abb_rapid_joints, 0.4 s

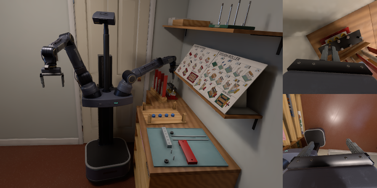R joints -11 1 -29 93 -19 81 -16, 362 -398 350, 0 0 -100, 0 -100 0, 110. L joints 104 50 -50 31 60 89 -77, -169 791 212, 11 14 -98, 77 -64 0, 12. Torso joints 575. Base. Camera 1605 -180 772, -88 29 -37, 29 95 7
T_ROB_R: MoveAbsJ [-10.8,1.0,-28.7,92.7,-18.8,80.6,-15.7], vmax, fine, tool0;
T_ROB_R: g_MoveTo 110.0;
T_ROB_L: MoveAbsJ [104.4,49.9,-50.5,31.5,60.4,89.0,-77.2], vmax, fine, tool0;
T_ROB_L: g_MoveTo 11.8;
Set_torso [575.1];
Set_base [0.0,0.0,0.0];

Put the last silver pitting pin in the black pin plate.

T_ROB_R: MoveAbsJ [-10.9,1.0,-28.7,92.6,-18.8,80.7,-15.7], vmax, fine, tool0;
T_ROB_L: MoveAbsJ [103.0,51.1,-53.1,33.2,62.7,87.7,-78.4], vmax, fine, tool0;
T_ROB_L: g_MoveTo 7.7;
Set_base [0.1,0.0,0.0];
